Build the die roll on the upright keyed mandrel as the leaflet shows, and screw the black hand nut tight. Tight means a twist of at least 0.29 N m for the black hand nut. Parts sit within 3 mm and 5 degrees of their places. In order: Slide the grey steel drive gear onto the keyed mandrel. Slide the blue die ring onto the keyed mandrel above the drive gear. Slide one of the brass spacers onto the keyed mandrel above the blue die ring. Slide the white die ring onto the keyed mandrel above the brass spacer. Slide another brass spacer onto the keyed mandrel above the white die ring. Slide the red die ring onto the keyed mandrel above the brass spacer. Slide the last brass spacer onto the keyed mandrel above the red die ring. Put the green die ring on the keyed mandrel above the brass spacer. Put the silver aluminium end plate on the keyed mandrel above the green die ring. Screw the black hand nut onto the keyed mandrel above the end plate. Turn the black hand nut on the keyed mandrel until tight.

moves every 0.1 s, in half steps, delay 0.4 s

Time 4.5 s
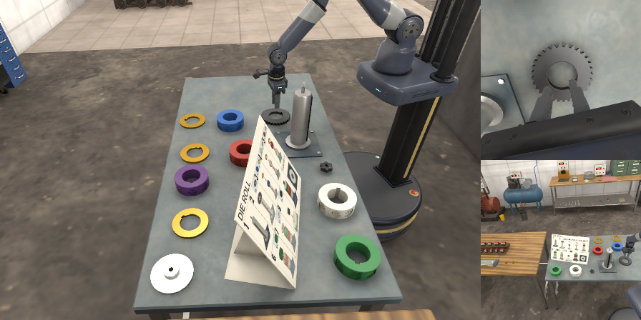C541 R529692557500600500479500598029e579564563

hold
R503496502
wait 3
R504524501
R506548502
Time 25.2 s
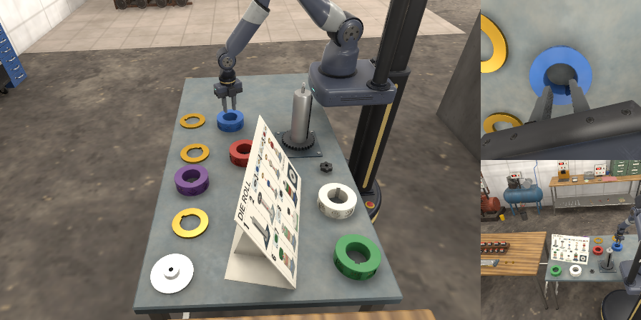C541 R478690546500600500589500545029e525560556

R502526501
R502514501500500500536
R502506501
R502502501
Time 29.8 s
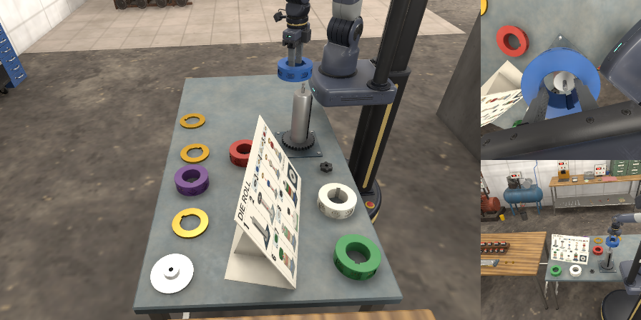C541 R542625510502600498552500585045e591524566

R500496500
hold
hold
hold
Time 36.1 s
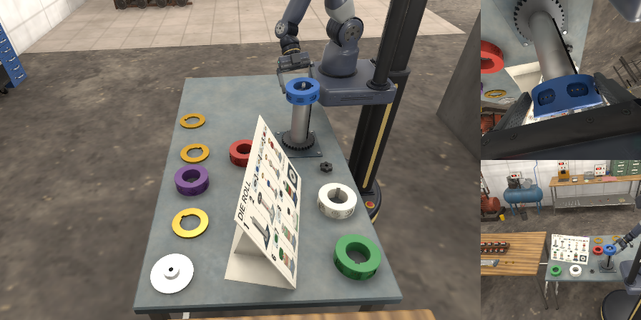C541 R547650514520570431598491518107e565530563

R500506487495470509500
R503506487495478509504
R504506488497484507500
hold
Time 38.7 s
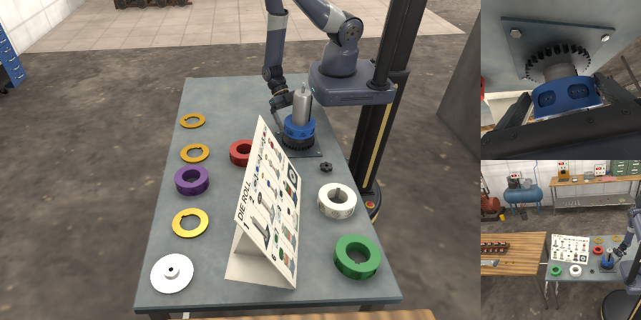C541 R545693514535569437587500549107e521568550

R503506490497502500500
R503502490
hold
R502500491497502500510
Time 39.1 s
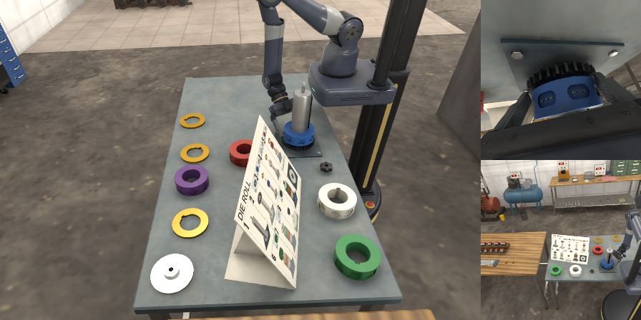C541 R545698514535569437587500549107e518573549

R500500497
R494500508
R486494524
R479486539
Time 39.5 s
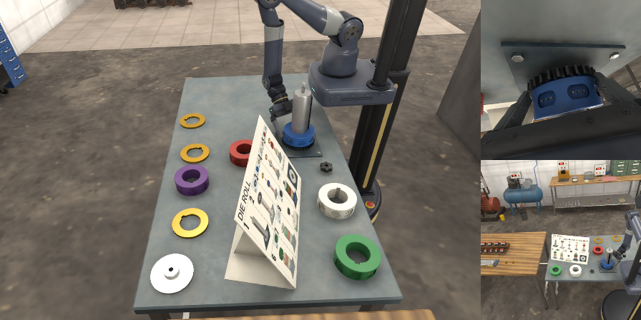C541 R545699513535569437587500549108e518573549

R473476553
R465470559502502501460
R449464564507508503460
R430462562515518504460
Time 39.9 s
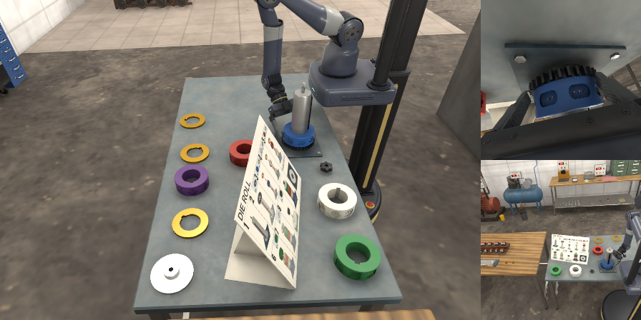C541 R543698516535568436588501548110e517572555

R409476553521530506460
R388492544522540507460
R382504536523546506460
R380506532526548506460
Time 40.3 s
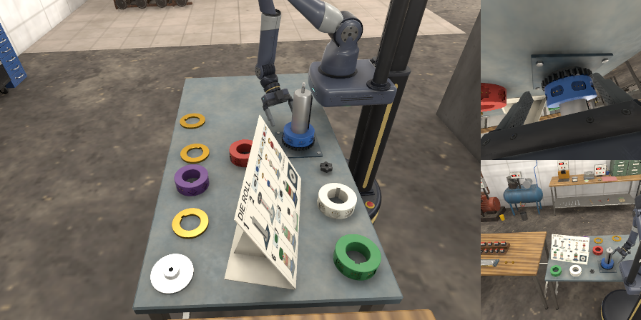C541 R533691529531571437590501544092e521563568

R388504525526548503500
R397502520524544502500
R405500519521540499500
R415500517520536498500
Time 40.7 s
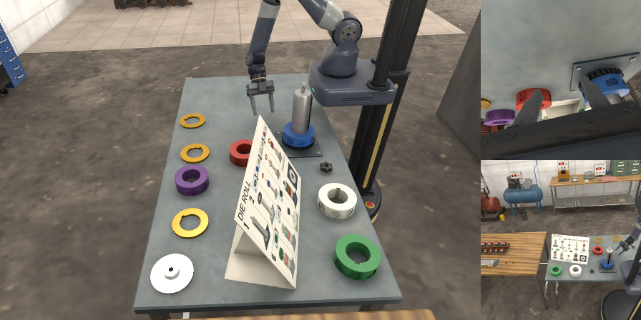C541 R512689538512581442598500519061e524559572

R425502517518534497500
R430500513518532497500
R435498514517532495500
R436496513515532494500
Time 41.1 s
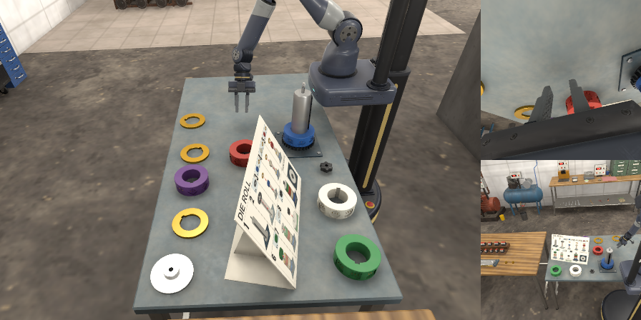C541 R489690543494590457599499486030e525558569

R435496514515532494500
R433496516515532491500
R428496517516536490500
R421500516516540490500
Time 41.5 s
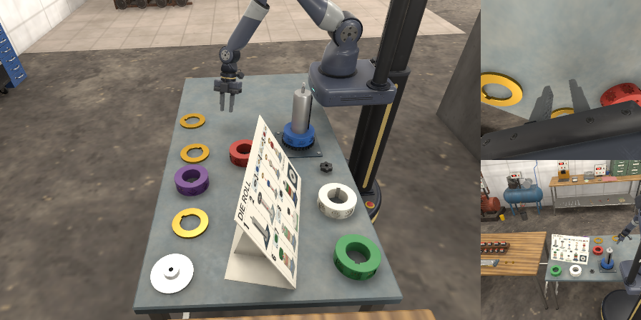C541 R471690546488595473592500460030e522562566

R415512517516542487500
R417522518514542486500
R428532517512536489500
R444532512509528492500
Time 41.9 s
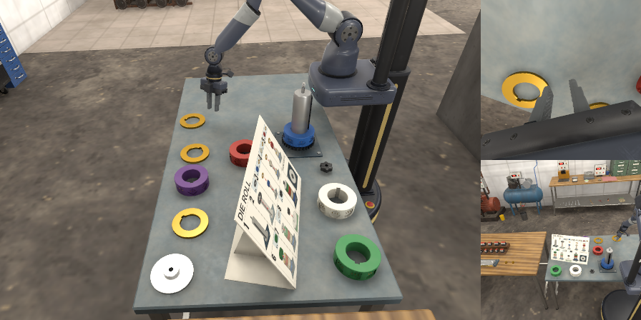C541 R458690549490598485581499441030e519567564

R463524508505518494500
R479514504502510497500
R492506504
hold
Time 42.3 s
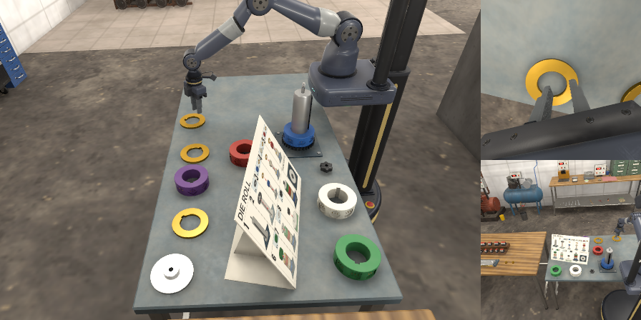C541 R439695553498600498558500418030e509590562

hold
hold
R502514501
R500530503
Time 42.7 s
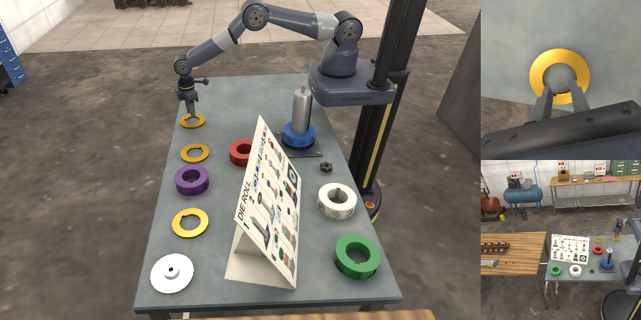C541 R435698554500600500552500415030e507596562

R500536503
R502530501
R502518501
R502512501500500500536
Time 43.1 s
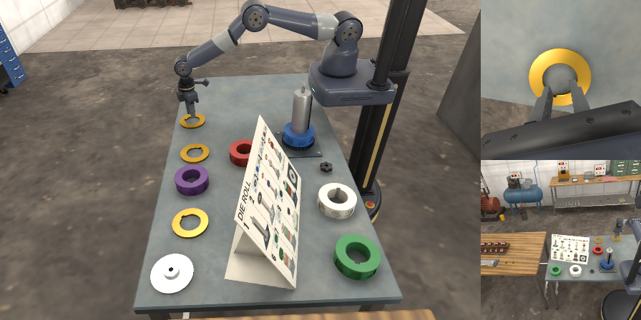C541 R435702554500600500552500415030e507598562

R502506501
hold
R502500501
hold
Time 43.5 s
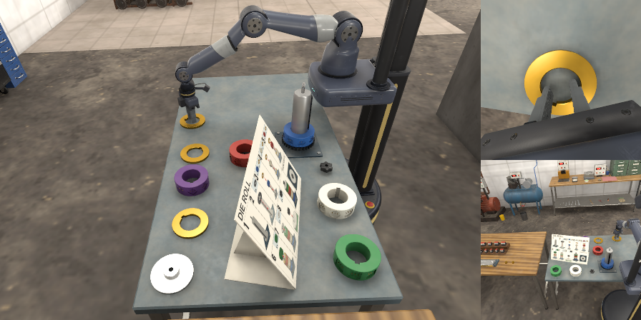C541 R435707554500600500552500415030e506602562

hold
hold
R502496501
R502494501
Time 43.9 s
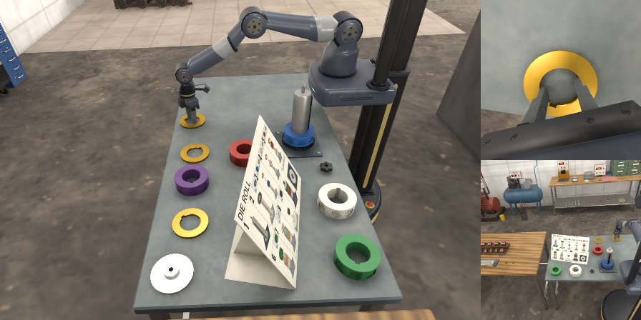C541 R435707554500600500552500415044e506603562

R502484501
R502474501
R500458500
R502448501
R502444501
R502448501
R502460501
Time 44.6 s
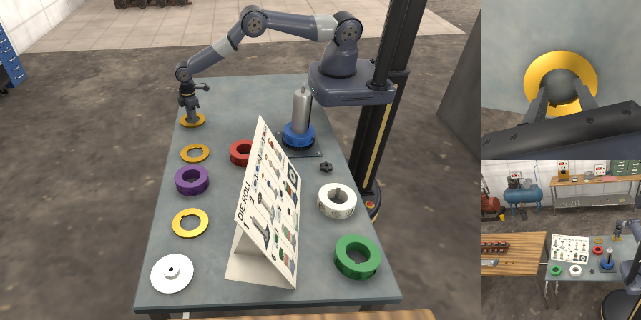C541 R435705554500600500552500415045e507601562

R502472501
hold
hold
hold
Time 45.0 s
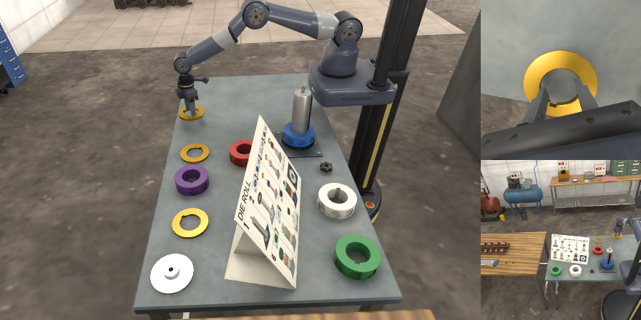C541 R435694554500600500552500415045e508592562

hold
hold
R507480498500498500500
R515464494500492500500
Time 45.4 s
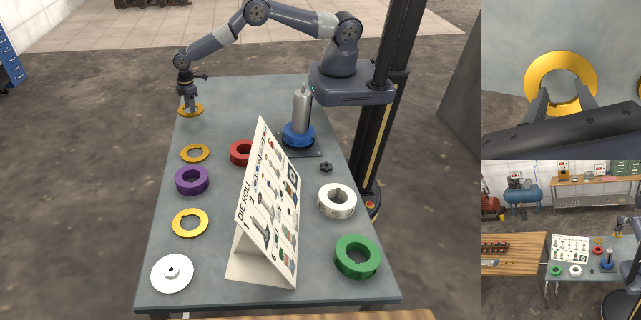C541 R435692554500600500552500415045e509591562

R533448488499476502500
R555442480499460502500
R572434473498448503500
R583434467498440503500
R589436466497436500500
R590438464497434500500
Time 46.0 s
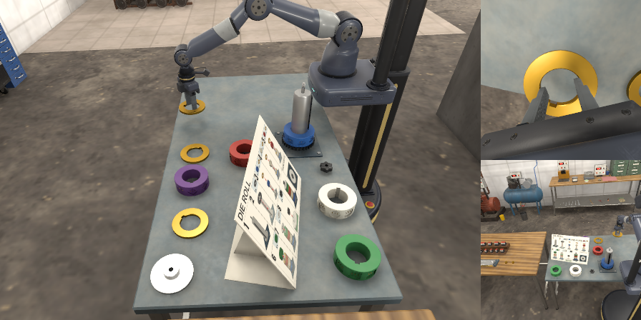C541 R438687553500600500559500419045e511584561

R589440466497434500500
R587440465497436500500
R590440464497434500500
R589442466498434499500
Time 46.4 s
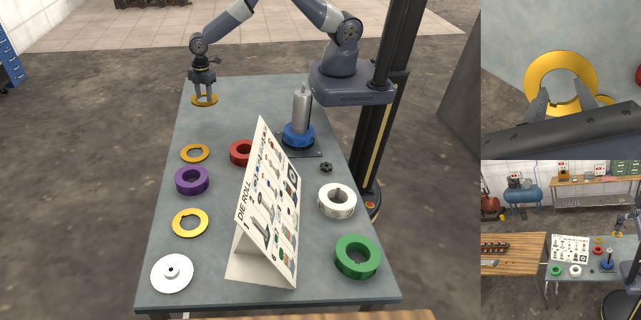C541 R457672545499600498591500458045e526558558

R590442464497434498500
R590442464497434498500
R590444464497434498500
R590442464497434498500
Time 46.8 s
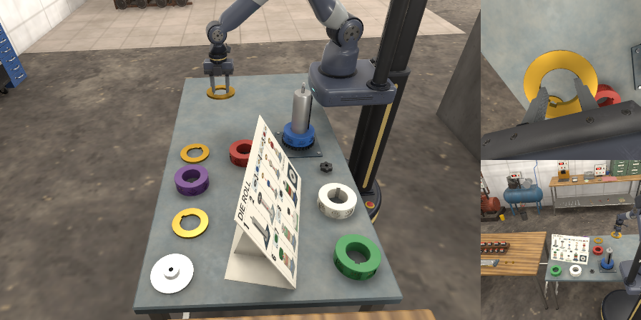C541 R476660537499600496600501506045e541544556

R590444464498434499500
R590444464498432499500
R590446464498432499500
R590450464498434499500
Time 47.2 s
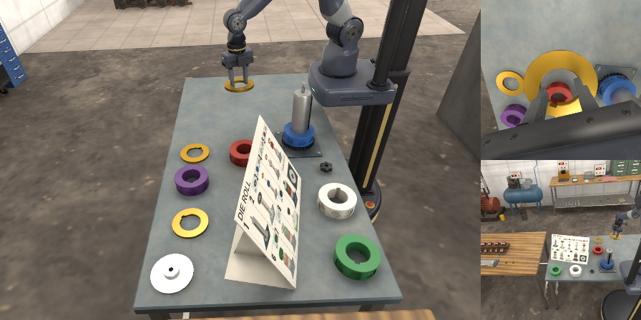C541 R493650529502600495588500548045e553537555

R590456464498432499500
R590462464500432500500
R590476464500432503500
R590490464501432506500
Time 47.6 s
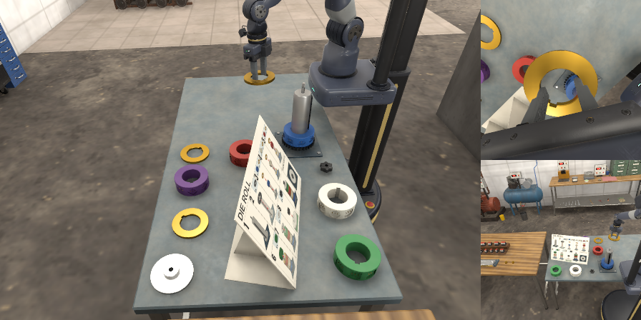C541 R512639521505600496554500584045e569529557

R579500468499440507500
R568506472498448506500
R547506479499464504500
R530504488499478502500
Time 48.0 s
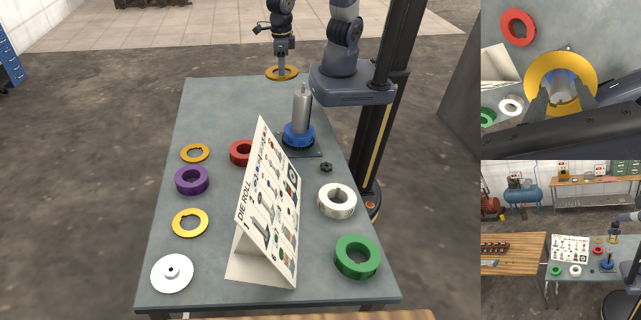C541 R534632512505600500499500600045e585525560

R514500496499490502500
hold
hold
hold
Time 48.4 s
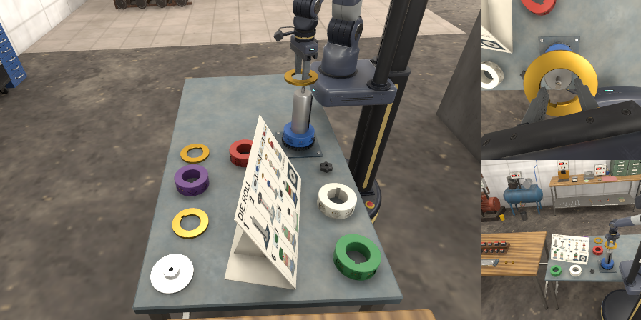C541 R547634506500600500465500594045e589525561

hold
hold
R499506502
R500518503
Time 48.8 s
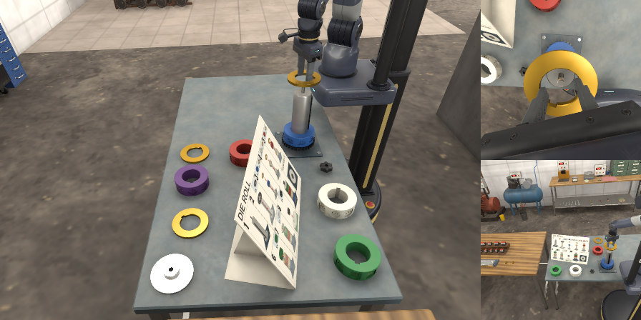C541 R548634506500600500462500593045e589525562

R500528503
R500534503
R500534503
R500530503
R500522503
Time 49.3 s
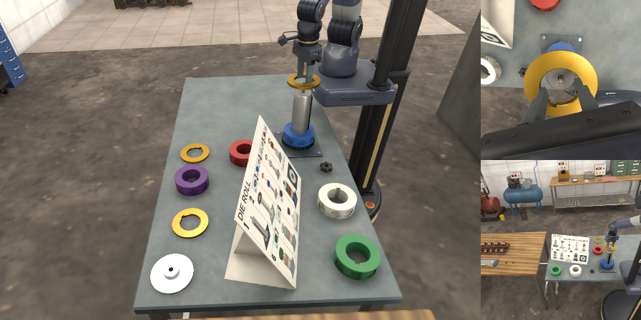C541 R548637506500600500463500593045e588525560

R500516503
R502510501
R502508501500502500490
R500502503500502500490
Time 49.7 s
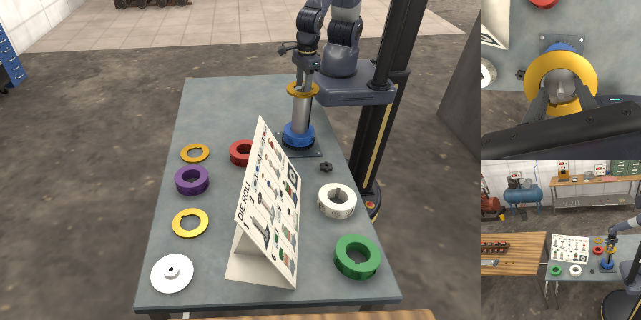C541 R548646506500600500463500593045e584526554

R499500502500500500494
R500500503
R500498503
R499490502
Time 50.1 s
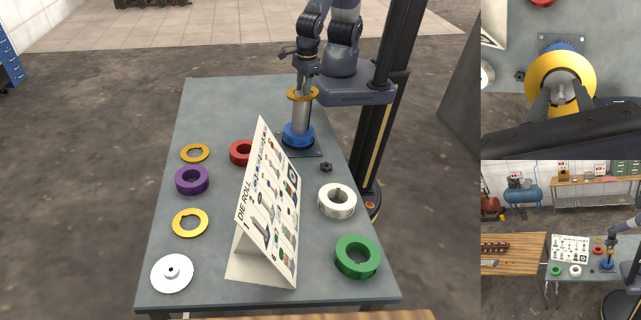C541 R548648506500600500463500593035e582527553

R497482500500498497540
R488474496503492490540
R479472491508484481540
R478480485512476469540
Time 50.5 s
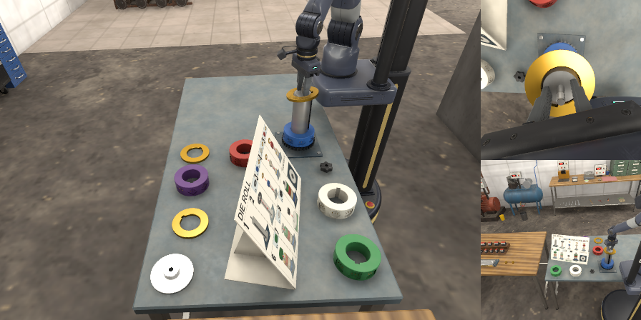C541 R548647506500600500463500593033e583527553

R480492484517470463540
R484498482521466461540
R488500483521464461538
R494502482523464462500
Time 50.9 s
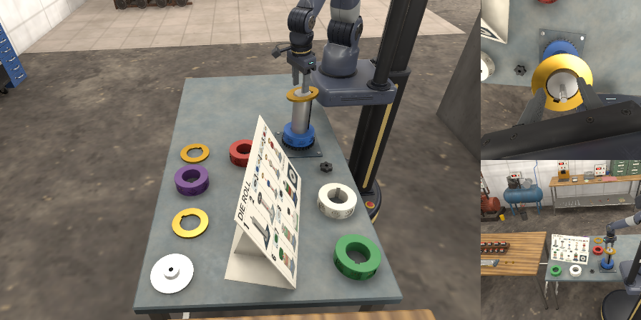C541 R544642504514599506453501588063e578528550

R495506483526464464500
R501512483529462467500
R503520487529464470500
R508534496523472478500
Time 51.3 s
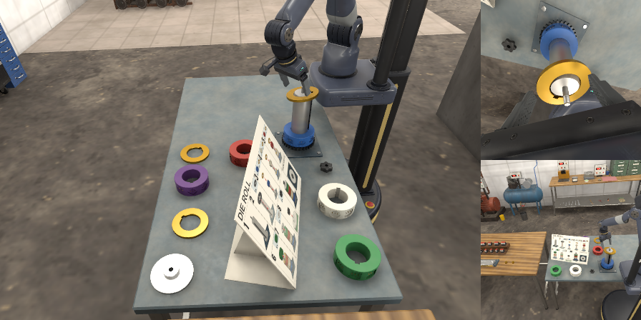C541 R541643500537589529432504574099e564538534

R509542505515480484500
R511534512
R510520513
R507508511500500500500
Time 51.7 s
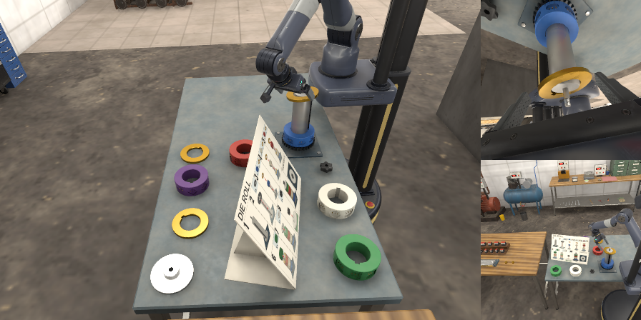C541 R542648497544571555417508555110e556553518

hold
hold
hold
R503494505490500497500
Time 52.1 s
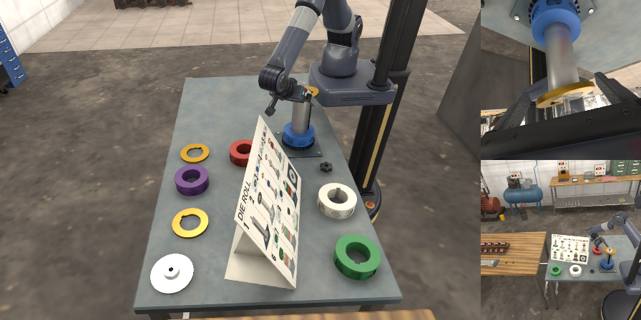C541 R544653499544567560415509552110e555556515

R507490511481500492500
R509492515485502493500
R509498515495502496489
R507500513500500500500
R507498513
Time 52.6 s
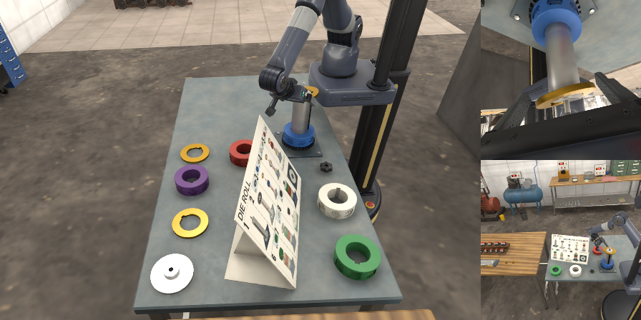C541 R544652499545569557415513551110e555554518

hold
R507500513504498501500
R507500513513498513500
R507502513522494523500
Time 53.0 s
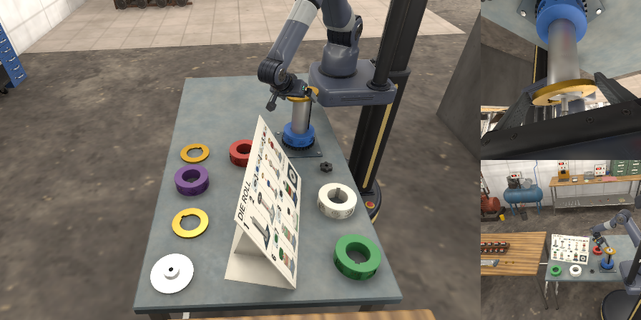C541 R545652501547571553416518551108e556552520

R508502512518486519500
R511502512508478506500
R511502512502472501500
R511500512503470500500
